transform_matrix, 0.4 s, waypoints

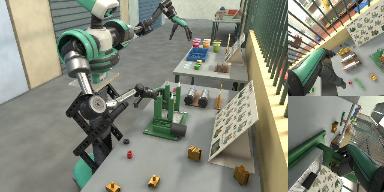R 436 78 88, 92 3 -38, -8 99 -11, 24, tips 15 28 124, 22 67 125, 4 65 125, -12 60 121, -27 64 109. L 423 299 425, -1 -1 -100, -100 -8 1, 96, tips 15 12 123, 21 -106 124, 4 -106 125, -13 -107 122, -28 -104 102. Base. Camera 708 -1060 706, -32 84 -44, 93 36 -1
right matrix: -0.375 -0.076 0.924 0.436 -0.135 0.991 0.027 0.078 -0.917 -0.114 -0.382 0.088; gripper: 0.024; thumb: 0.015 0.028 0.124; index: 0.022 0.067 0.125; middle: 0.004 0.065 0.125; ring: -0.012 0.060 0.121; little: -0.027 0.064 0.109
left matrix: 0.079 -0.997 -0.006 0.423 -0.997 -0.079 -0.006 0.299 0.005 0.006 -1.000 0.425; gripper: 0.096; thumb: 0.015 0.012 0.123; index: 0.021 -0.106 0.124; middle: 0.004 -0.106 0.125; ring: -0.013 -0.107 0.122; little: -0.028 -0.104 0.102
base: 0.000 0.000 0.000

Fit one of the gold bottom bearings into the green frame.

right matrix: -0.387 -0.077 0.919 0.436 -0.145 0.989 0.023 0.079 -0.911 -0.124 -0.394 0.084; gripper: 0.029; thumb: 0.015 0.025 0.124; index: 0.022 0.070 0.125; middle: 0.004 0.068 0.125; ring: -0.012 0.062 0.121; little: -0.027 0.067 0.109
left matrix: 0.079 -0.997 -0.005 0.423 -0.997 -0.079 -0.006 0.300 0.006 0.006 -1.000 0.425
